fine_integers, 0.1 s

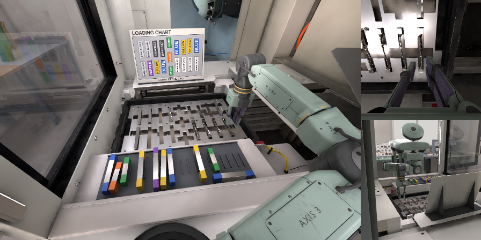R 686 -306 119, 0 0 -100, -2 -100 0, 24. Base. Head -8 41. Camera 239 -12 542, 75 -10 -66, -14 -99 0
68566,-30563,11915,-31383,253,-57,2444,0,0,0,-1365,7181

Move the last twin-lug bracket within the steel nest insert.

73480,-30553,12983,-31413,157,26,2444,-4,-8,-4,-1359,7178
